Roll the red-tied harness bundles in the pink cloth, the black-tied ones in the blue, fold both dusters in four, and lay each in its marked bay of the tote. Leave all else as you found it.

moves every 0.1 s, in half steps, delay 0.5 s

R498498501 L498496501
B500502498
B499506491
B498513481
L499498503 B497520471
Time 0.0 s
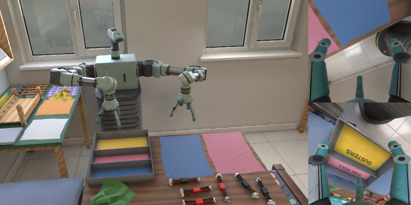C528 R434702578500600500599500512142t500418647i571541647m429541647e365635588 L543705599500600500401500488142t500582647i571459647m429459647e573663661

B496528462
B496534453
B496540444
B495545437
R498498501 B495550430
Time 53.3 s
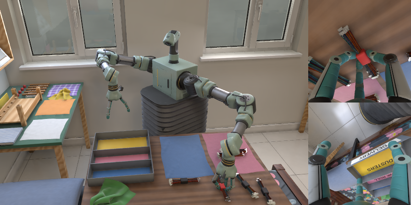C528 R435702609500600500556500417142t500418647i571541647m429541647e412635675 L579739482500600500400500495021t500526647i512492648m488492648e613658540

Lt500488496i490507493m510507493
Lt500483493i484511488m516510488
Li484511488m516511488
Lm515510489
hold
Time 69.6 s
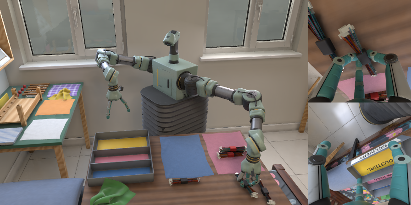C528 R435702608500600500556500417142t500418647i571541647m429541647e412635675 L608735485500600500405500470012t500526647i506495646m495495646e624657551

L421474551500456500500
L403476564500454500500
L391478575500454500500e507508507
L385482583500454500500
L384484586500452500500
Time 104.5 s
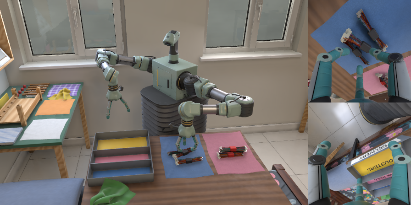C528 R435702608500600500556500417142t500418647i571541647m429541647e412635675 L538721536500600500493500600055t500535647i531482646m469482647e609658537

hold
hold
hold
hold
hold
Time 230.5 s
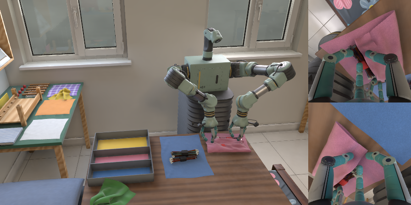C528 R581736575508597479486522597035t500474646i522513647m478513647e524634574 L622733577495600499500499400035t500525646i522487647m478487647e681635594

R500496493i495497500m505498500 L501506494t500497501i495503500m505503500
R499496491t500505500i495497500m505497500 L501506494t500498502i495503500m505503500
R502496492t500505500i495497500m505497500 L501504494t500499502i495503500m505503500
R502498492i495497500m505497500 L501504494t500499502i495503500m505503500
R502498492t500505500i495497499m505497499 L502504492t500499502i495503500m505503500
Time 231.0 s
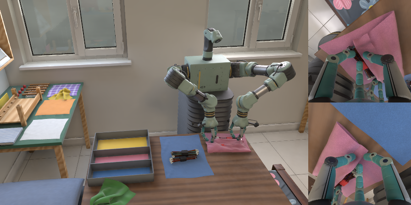C528 R581736574508597479486522597019t500483646i515509647m484509647e524634574 L622734575495600499500499400017t500515645i516491647m485492647e680635594

R500498493t500505500i495497499m505497499 L502504492t500499502i495503500m506503500
R500496493t500505500i495497500m505497500 L502504492t500499502i494503500m506504499
R500496493t500505500i496497500m504497500 L500506493t500499502i494503499m503503498
R500496493t500505500i495497500m505497500 L498500494t500496500i493504498
Rt500506499i494496499m506496499 Lt500495499i493504498
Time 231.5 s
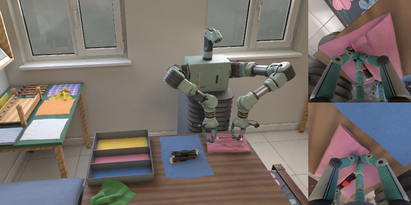C528 R582736572508597479486522597006t500488647i508505647m490506647e524634574 L622734574495600499501499400004t500508645i510494647m490494648e680636594

Rt500507499m507496499 Lt500494500
Rt500507496i491495494m508495495 Lt500496498i493505496m505504497
Rt500514492i482490488m517490489 Lt500490494i484510490m514509492
Rt500521488i475485481m524486482 Lt500483490i476515483m522514486
Rt500521488i474485481m525485481 Lt500481489i474516481m523514484
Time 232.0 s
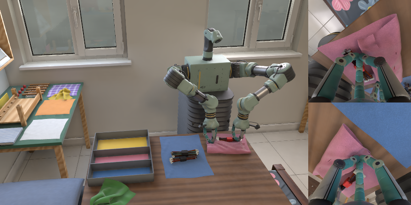C528 R582736570508597479486522597000t500492648i506504649m493504649e524634574 L622735572495600500501500400000t500506647i507496649m492495648e680636593

Lt500493496i491506493m509506495
Lt500499499i497502497m502502499
Li498502497
Lt500497498i495503497m504503498
Lt500491496i486508493m510506494
Lt500485492i479512487m518510488
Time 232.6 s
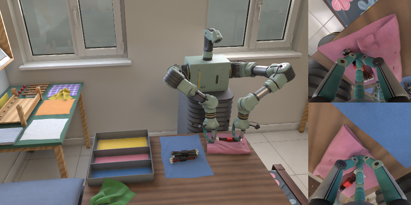C528 R582736570508597479486522597000t500495648i505504649m494504648e523634574 L622734572495600500501500400000t500505647i506496649m494496648e680636593

Lt500481489i474515482m523513483
Li475515481
Li475516481m522514483
Lt500493496i490507493m510506494
Lt500497498i494504496m506503497
Lt500499498i497502497m503502498
Lt500498498m504502498
Lt500495497i491505495m506503496
Lt500489495i484510491m513508492
L500498500t500483491i477514485m520512486
Lt500481490i475515482m522513484
Lm522513484
Lt500488493i484510488m516509489
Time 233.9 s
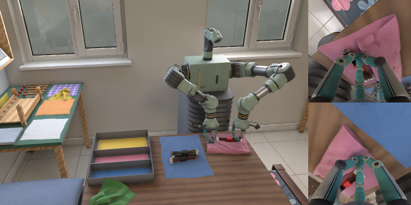C528 R582736570508597479486522597000t500495648i505504649m494504648e524634574 L622734572495600500501500400000t500506647i505496648m494496647e680636593

Lt500495497i493505495m508504496
Lt500498498i497502497m504502498
Li495503496m505502497
Lt500490495i485509491m513507492
L501498502t500484491i477514485m520512486
R498500501503500501500 L504502502t500482490i475515483m522513484
R496500500504500500500 L509504503497498499500i476515482
R493502500510502501500 L515508502496496500500t500482490
R490504499513502501500 L520510501496494500500m522513484
R492504498514504500500 L521512499493494500500t500482490i476516482e522522505
R491504497514504500500 L518510495494494499500e522522505
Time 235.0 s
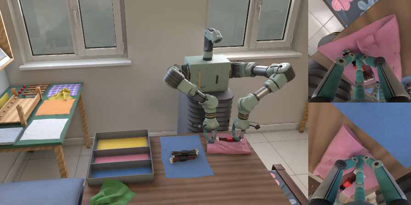C528 R582736570508597479486522597000t500495648i505504649m494504648e524634574 L622734572495600500501500400000t500505646i505496648m494496647e680637593

R491502494513502501500 L515508490494494499500e515522502
R492502488 L510504482
R495500477506500501500 L506502472i476516481
R497500466 L504500462
R501500457 L504498455
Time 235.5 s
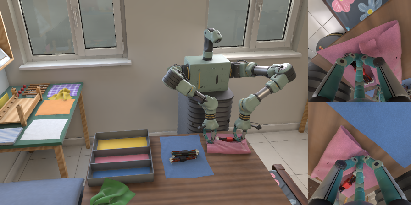C528 R580737570507599487488514598000t500495648i505504649m494504648e521635574 L626737572495600496504496400000t500505647i505496648m494496647e683639594

R502498451 L505498452
R502498451 L506498454
R501498454 L505498456
R502498456 L505498456
R502498456 L504496455
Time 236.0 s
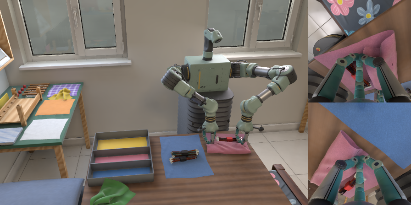C528 R579738565506599491488510599000t500495648i505504649m494504648e520636574 L628738566496600495506495400000t500505647i505496649m494496647e684641594

R504498457 L504496455
R504498457 L502496456
R504498457 L504498457
R502496456 L504498457
R502496456 L504498457
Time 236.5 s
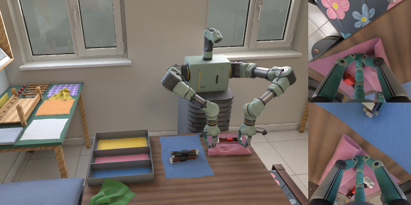C528 R580738557506599491488510599000t500495648i505504649m494504648e520638573 L629738558496600495506495400000t500505647i505496649m494496647e682643593

R504496457 L504498457
R503498465 L502496463
R503498472 L503496472
R501498483 L501496483
L500498493
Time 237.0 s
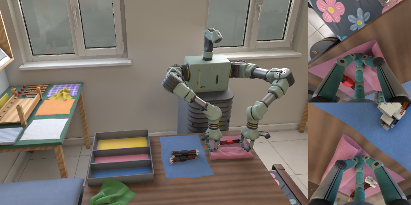C528 R581738548506599491488510599000t500495648i505504649m494504648e521640573 L630738549496600495506495400000t500505647i505496649m494496647e679645591

hold
hold
hold
hold
hold
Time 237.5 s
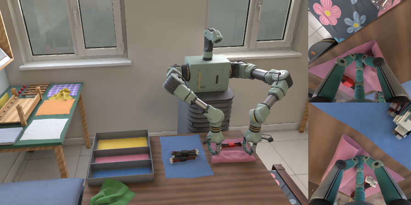C528 R581738541506599491488510599000t500495648i505504649m494504648e523642572 L630738542496600495506495400000t500505647i505496649m494496647e677646590

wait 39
R499494503 L499494503
R499490503t500509493i485490488m515491488 L501490502t500492494i486510488m513508490
R499480503t500485500i508504497m493504497 L501480502t500515500i508497497m492496498
R499472503t500470501i521512499m474515500 L501470502t500532501i525487498m480489499
R498460501502496499500t500470500i526515500m477514500 L502458503500502500500t500527501i523487500m474485501
R497452499506490501500t500475498i523513500m478513500 L503450501500506500500t500520500i522487501
R498442494508480502500t500488497 L505440497503510501500t500508499
R500434488512474504500t500496499 L506434491506514501500m495497500
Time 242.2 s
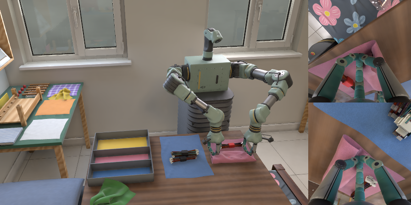C528 R581737541506599491488510599000t500492647i506503647m494503647e523641572 L630737542496600495506495400000t500507646i506496647m493496646e677646590

R500436486514474503500t500502500m498501500 L506434487507514500500
R501444487511478502500t500503501 L504444488507514500500
R500460493507484500500 L502460492
L501478497
hold
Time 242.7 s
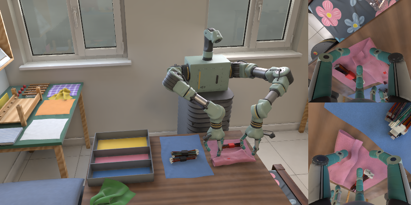C528 R581728540506600495480506598061t500459646i532518646m468519646e522637573 L631728541495600496502496400058t500537647i532481647m468481647e678640591

hold
hold
Rt500489500i494497501m506496501
Rt500486500i496498502m504497502
Ri496498502m504498502
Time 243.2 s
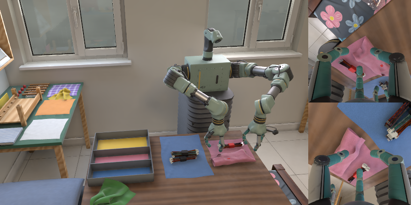C528 R581721539505600501470501595060t500462647i533519646m467519646e523634574 L632721540495600499495499400060t500538647i533481647m467481647e677637592

Ri496498501m504498501
Ri496498501m504498501
Ri496498501m504497501
Ri496498501m505497501
Ri495497500m506497500
Ri494497500m507496499
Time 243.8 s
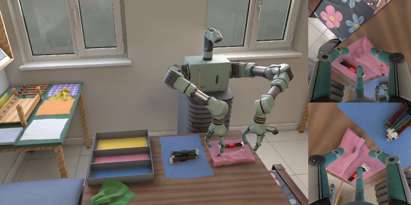C528 R581721539505600500470501595062t500449647i529516648m472516648e523634574 L632721540495600499495499400060t500538647i533481647m467481647e677637592

Ri494496499m507496498
Ri494496499m507496498
Ri493496499m507496499
Ri493496499m506496499
Ri493496498m505497499
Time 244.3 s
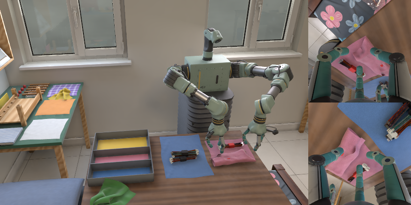C528 R581721539505600500470501595050t500448647i521512649m480511649e523634574 L632721540495600499495499400060t500538647i533481647m467481647e677637592

Lt500516501i496503502m504502502
hold
Lt500515500
Lt500510498i496502501m504503501
Lt500507499i495503501m505503501
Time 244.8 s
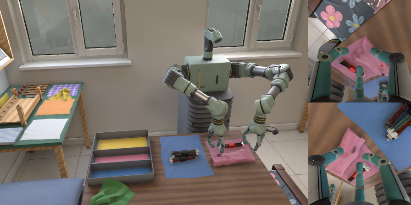C528 R581721539505600500470501595036t500448647i512507647m489506647e523634574 L632721540495600499495499400060t500538647i533481647m467481647e677637592

Li495503501m505503501
Li494503500m506503500
Li493504499m507504499
Li493504499m507504499
Li493504499m507504499
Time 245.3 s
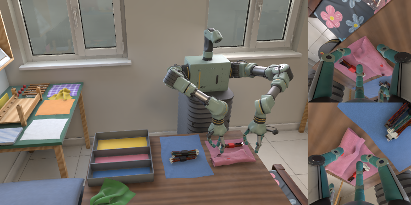C528 R581721539505600500470501595034t500448647i510506646m490506647e523634574 L632721540495600499495499400064t500559647i527485649m473485650e677637592

Li493504499m507504499
Li493504498m507504498
Li494504498m506504498
hold
R498500501500502500500 L498498504
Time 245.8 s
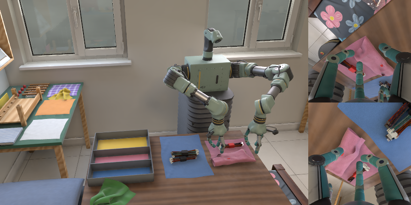C528 R581721539505600500470501595034t500448647i510506646m490506647e523634574 L632721540495600499495499400051t500560647i517490649m482490649e677637592

R494508502501506502500 L493508512502496499500
R487522501502512503500 L487520520503490498500m501500500
R478540502503518508500 L476540532506482494500
R471552499503524508500 L468552542507476493500
R471552499503524508500 L468554542507476493500
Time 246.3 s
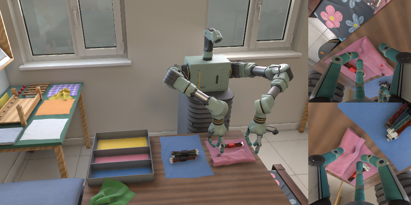C528 R581721539505600500470501595034t500448647i510506646m490506647e523634574 L632721540495600499496499400040t500560647i511494647m489494647e677637592

R474544500503522505500 L473544536506478494500
R482528502503514505500 L483528525
hold
hold
hold
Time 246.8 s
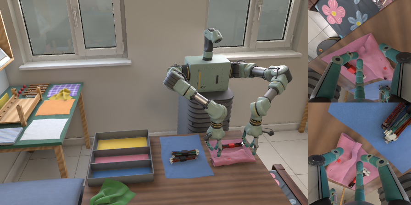C528 R577728538502600502481499598034t500448647i510506646m490506647e523638573 L628728545498600503506503400040t500560647i511494647m490494647e674640590

hold
R502506503500502500500 L499504503
R502512503500504500500 L499510506
R503524505500506500500 L498522508
R503530505499508498500 L498528511
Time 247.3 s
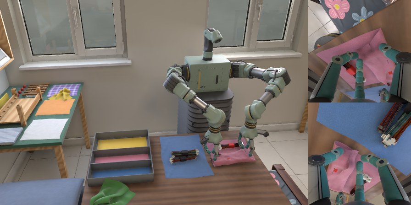C528 R575732538500600503487497599034t500448647i510506646m490506647e523640572 L625732548500600504513504401040t500560647i511494647m490494647e672642589

R503530505 L499528513
R502526506500506500500 L499524510
R500516504 L500514507
hold
hold
hold
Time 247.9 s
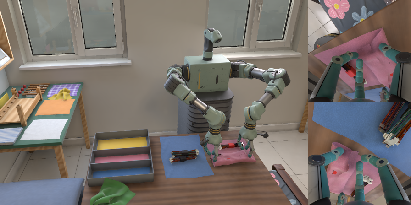C528 R576736539500600503491497600034t500448647i510506646m490506647e524643572 L625736549500600504513504401040t500560647i511494647m490494647e672644588

hold
Lt500483500
Lt500490502
Lt500491502
Lt500493502
